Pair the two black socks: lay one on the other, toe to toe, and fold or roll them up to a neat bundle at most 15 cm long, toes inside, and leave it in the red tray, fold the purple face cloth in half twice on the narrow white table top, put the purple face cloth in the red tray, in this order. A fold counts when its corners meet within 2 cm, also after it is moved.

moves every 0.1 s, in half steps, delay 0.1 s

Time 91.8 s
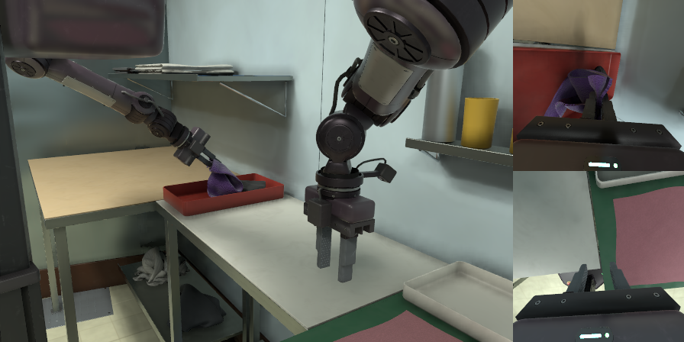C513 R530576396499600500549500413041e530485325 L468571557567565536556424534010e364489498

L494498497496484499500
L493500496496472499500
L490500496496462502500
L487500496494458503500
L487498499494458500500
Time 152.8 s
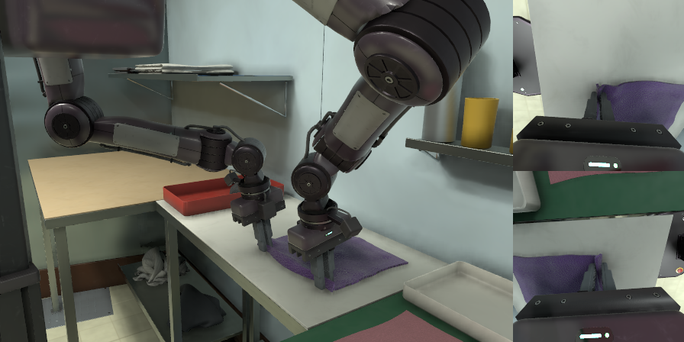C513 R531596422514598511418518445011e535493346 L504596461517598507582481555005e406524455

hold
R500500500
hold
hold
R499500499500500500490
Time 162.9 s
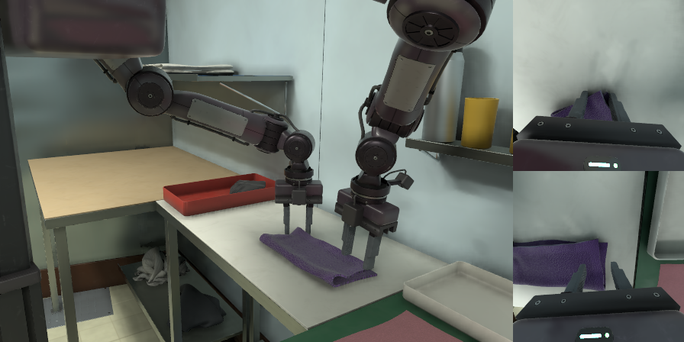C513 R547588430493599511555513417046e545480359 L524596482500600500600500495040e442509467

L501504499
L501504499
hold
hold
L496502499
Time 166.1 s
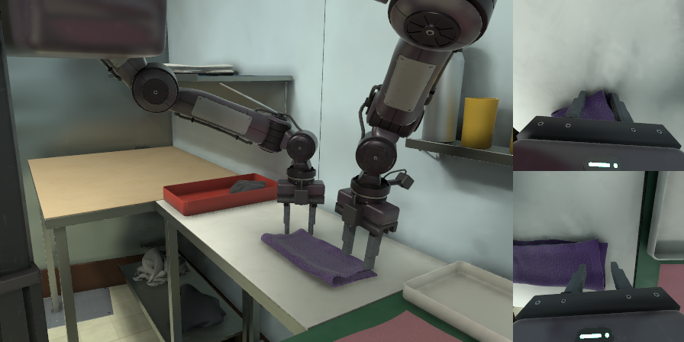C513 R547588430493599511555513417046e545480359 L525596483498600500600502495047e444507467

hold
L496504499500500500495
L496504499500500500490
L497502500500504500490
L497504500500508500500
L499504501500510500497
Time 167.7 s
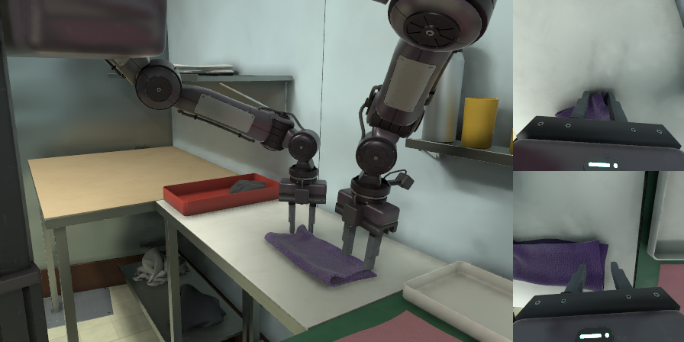C513 R548588430493599511555513417046e545480359 L526595483499600501599501483034e446505468

L493472502503500494500
L492474503503500494500
L494482503
L496490502501500499500
hold
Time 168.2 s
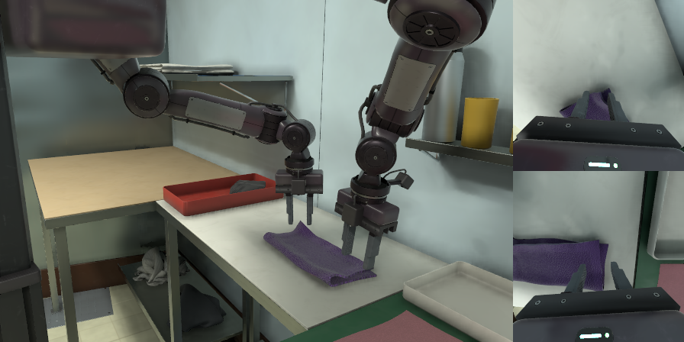C513 R547588430493599511555513417046e545480359 L525589484504600504599497483034e439510468

L497498500
hold
hold
R499500510496502499500 L494502500499500501536
R499502521493504496500 L490506502497500503500
R499502533491504495500 L490510504496500504500
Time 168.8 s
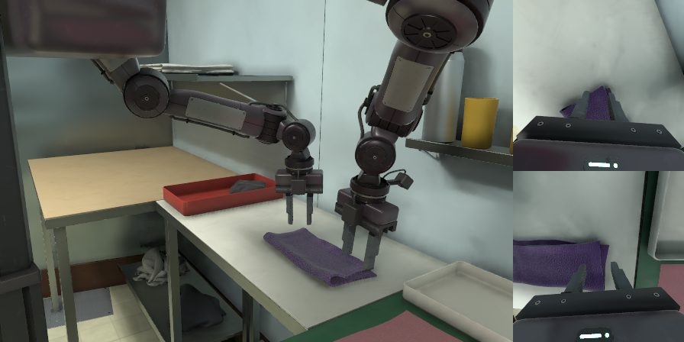C513 R548588431494599509554511416046e545480360 L525590484503600503599498483034e439510469

R499506533491504495500 L490514504497500506500
R501510534490506493500 L490516502497500506500
R501514531490506493500 L492516500
R499518527 L494514500499500501500
R499520518 L494514500
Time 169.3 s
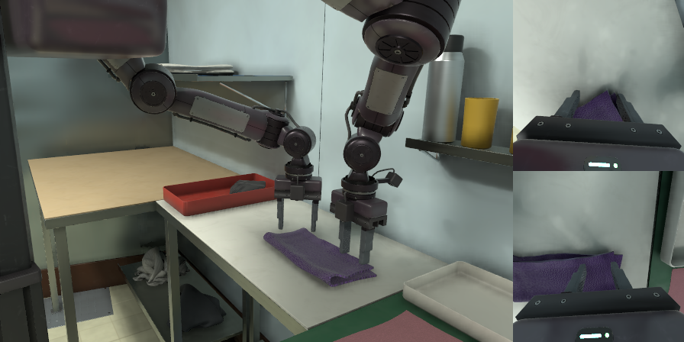C513 R548591440499600500550501413046e543483375 L523594485498600501599502484070e442508469

R499518510499500499500 L496508499
R497512503 L496504499
hold
hold
R498502496
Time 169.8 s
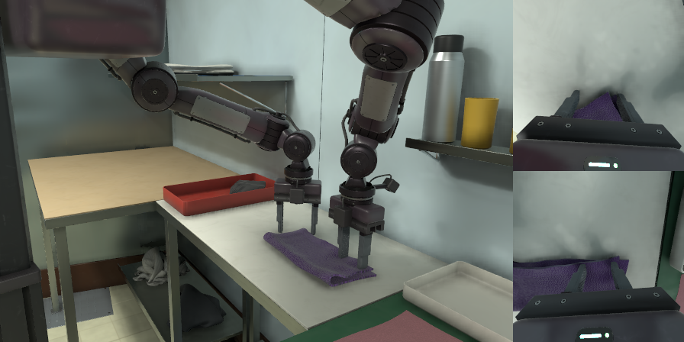C513 R549595442500600500550500413046e541485380 L523596485499600500599501484070e444507469

R500502494
R500502492
R500500492
hold
R498500496
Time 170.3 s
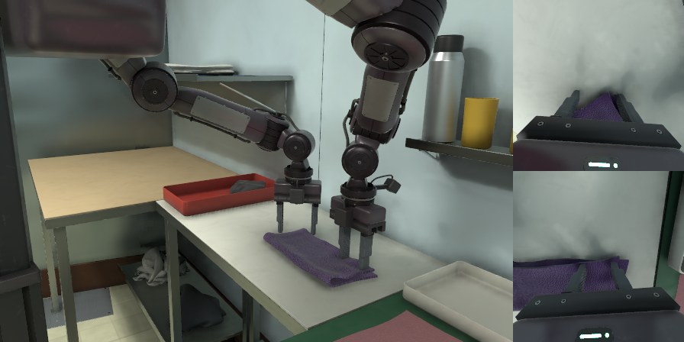C513 R549595441500600500550500413046e541485379 L523596485499600500599501483070e444507469

R498492496
R497482492500500500500
R494474480504502501500
R491468469510506504500
R489474462513508507500
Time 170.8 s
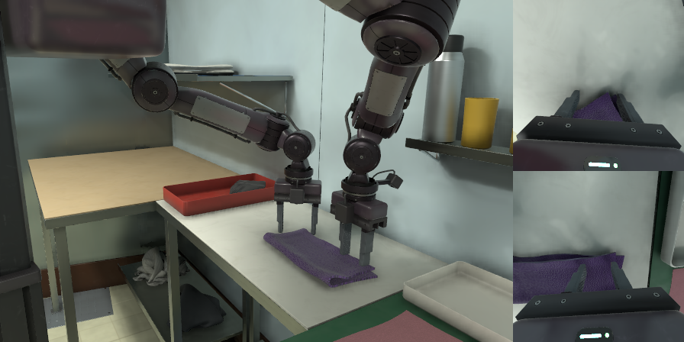C513 R548591438499600502549503413046e543484374 L524596485499600500599501483070e444507469

R488486463513508507500
R488494472509506505500
R493496485506502503500
R496498493
hold
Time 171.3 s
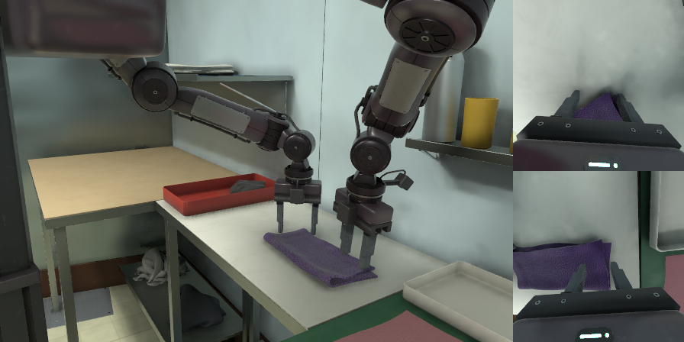C513 R546588431495599511544512411046e545481359 L524596485499600500599501483070e444507469

R497498500
hold
R499498501
R500500511496500499500
R503504523491500497500
R505508532489500495500
R506514537487498493500
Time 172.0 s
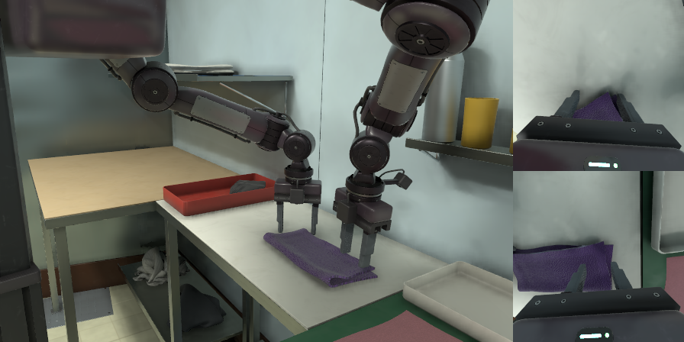C513 R547588433496600508544509411046e544482363 L524596485499600500599501484070e444507469

R505520532490498493500
R503524523493500496500
R500520511
R499514504
R499506499
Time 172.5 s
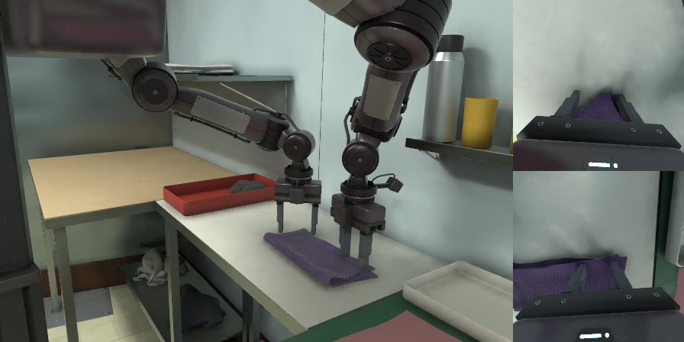C513 R549594440499600500545500411046e541485377 L524596485499600500599501483070e444507469

hold
R500500494
R501502493
R503502491
R503500491
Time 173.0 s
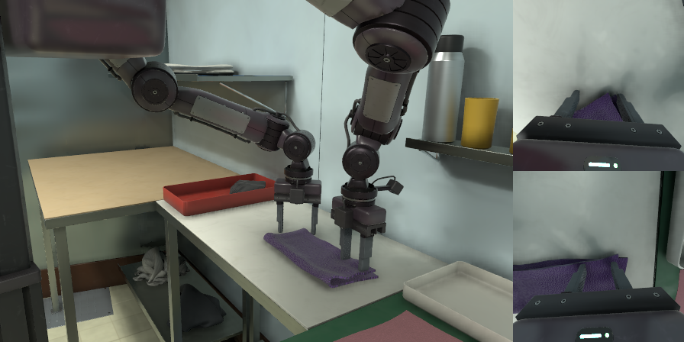C513 R549595440499600500545500411046e541486377 L524596485499600500599501483070e444507469

hold
R498500496
R497492494
R497482492
R495472482504502501500
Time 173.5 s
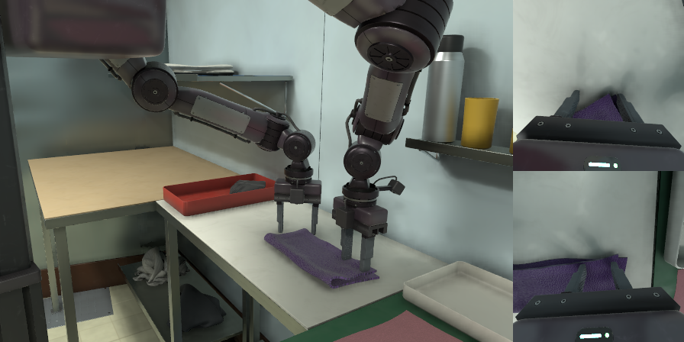C513 R549594439499600500545500411046e542485376 L524596485499600500599501483070e444507469

R489468471510506504500
R486476462511508505500e513482437
R485486464511508505500e509484442
R488492475510506504500
R491496483506502503500
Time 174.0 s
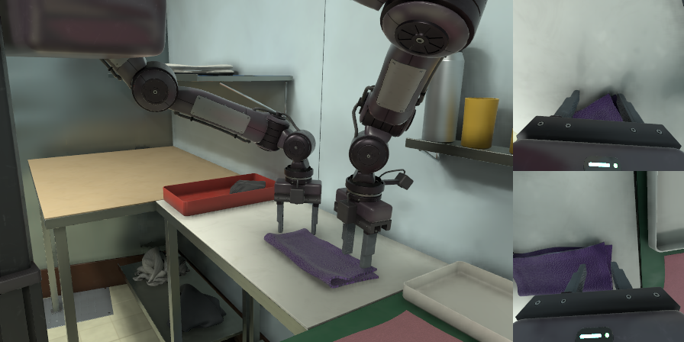C513 R547588431496600508540509409046e545481361 L524596485499600500599501483070e444507469

R496498493503500503500
hold
hold
hold
R503508503 L493488502
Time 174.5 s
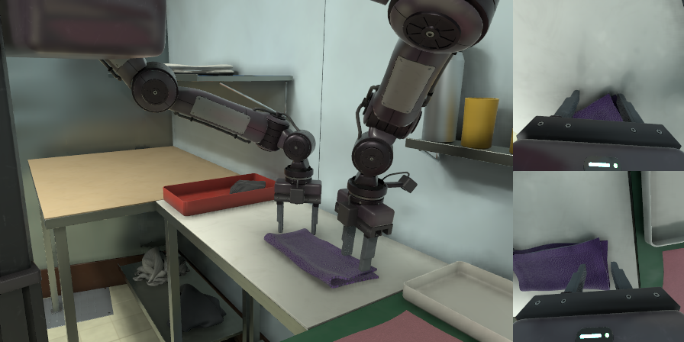C513 R546588429495599511539513409046e545480357 L524596485499600500599501483070e444507469

R506520506 L489470506500502500500
R506528506 L483456515497514497500
R504530504501500499486 L475448526494530494500e470516508
R500524500 L468452536493542490500e471512511
R497514500500500500475 L464462538493548487500
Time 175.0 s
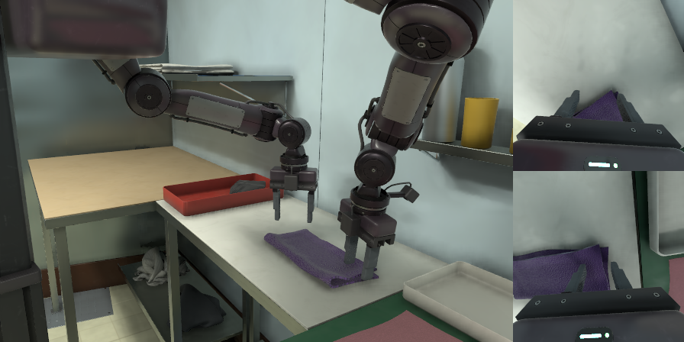C513 R548594430495599512539513409046e544483360 L521587488501600498596498472070e438510470

R494504506504500501500 L461470540491550486500
R493500510509502503490 L461476543490550487500
R493502510510502504490 L463484542491548489500
R492502511514500505490 L465490536493542490500
R495500509516500507494 L472494526494530494500
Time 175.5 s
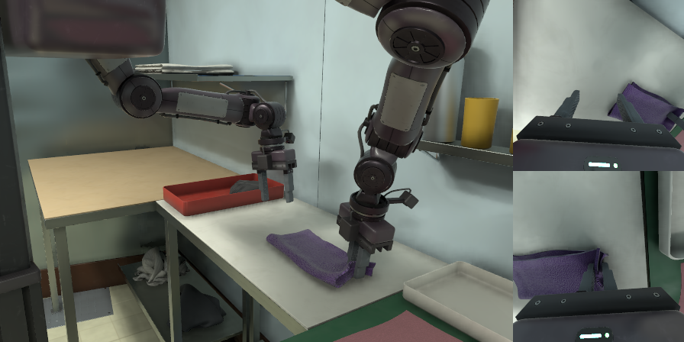C513 R547595432493598517538519409012e543484359 L511580500510599487572484432070e432511476

R493500507520500508494 L482496516496518496500
R493500507524500509500
R493500504523500511500
R494500503516500507500 L497498497500500500500
L497500500
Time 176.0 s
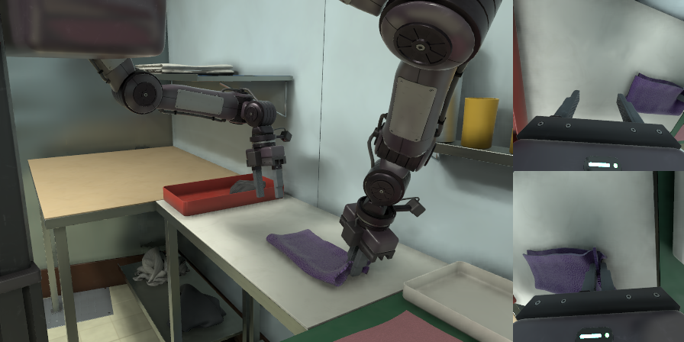C513 R547595434485592535536538415007e542485352 L507579504511598482559479422070e431509481

hold
hold
L497498500
hold
R496492504
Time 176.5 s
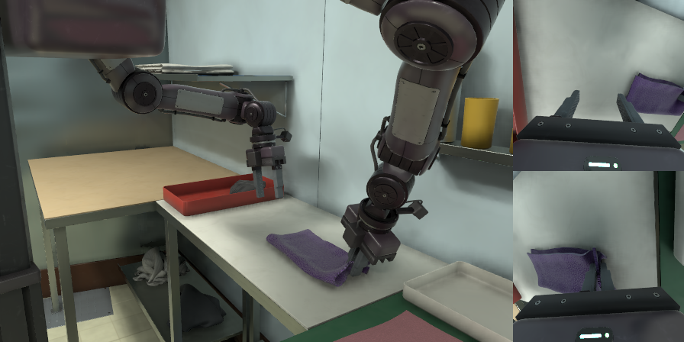C513 R547595434484591537535540416007e542485351 L507579504511598482559479422070e431509481

R493478507499498499500
R490458513498498496500
R484438523497498494500
R474434536496498493500
R467442552494498492500
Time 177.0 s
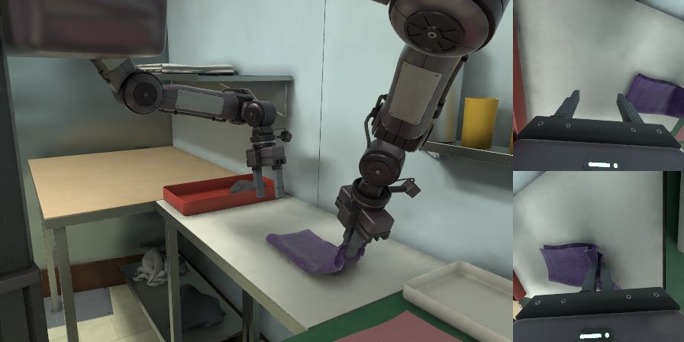C513 R544585438487593535538537415007e543481350 L507579504511598482559479422070e431509481

R460458562494498492500
R458474567496498493500
R456492569496498493500
R456510569494498492500
R459526563494496492500
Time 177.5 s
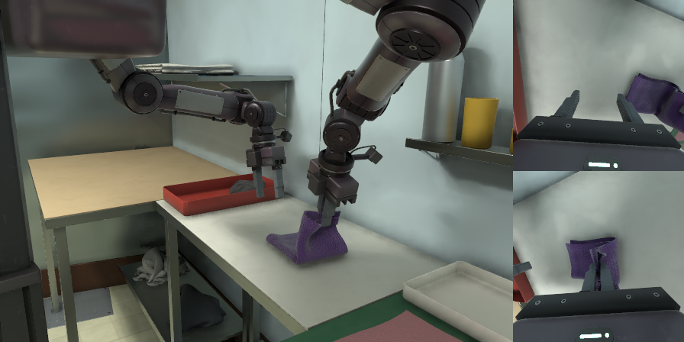C513 R533578456493595530542530414007e544483363 L507579504511598482559479422070e431509481

R466538553494498492500
R474538539496498493500
R484528523
R492514509
R496504502
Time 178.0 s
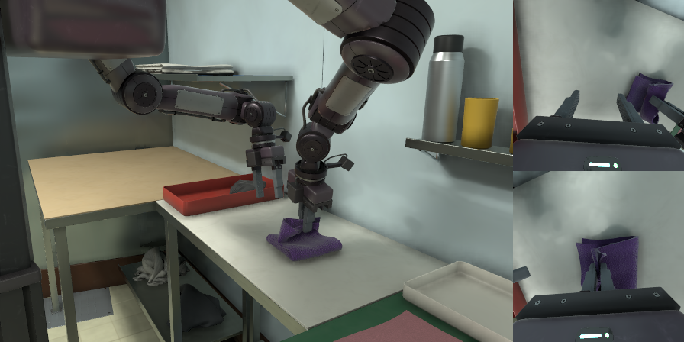C513 R527587468497596526545525414007e538489381 L507579504511598482559479422070e431509480

hold
R500498497499500499500
hold
hold
hold
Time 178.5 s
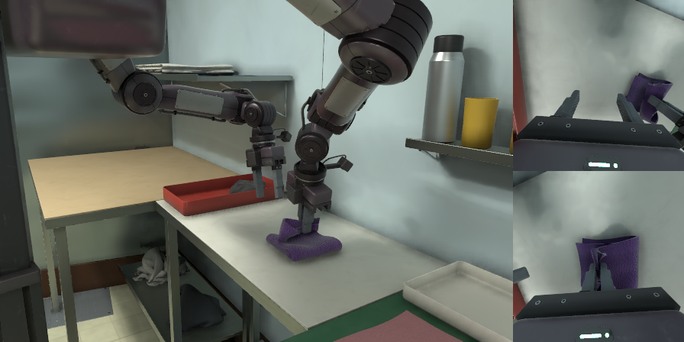C513 R526587468498597526545524414007e538489381 L507579504511598482559479422070e431509480

hold
hold
R498500496
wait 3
R503488494500502500500
R508478486499504499500
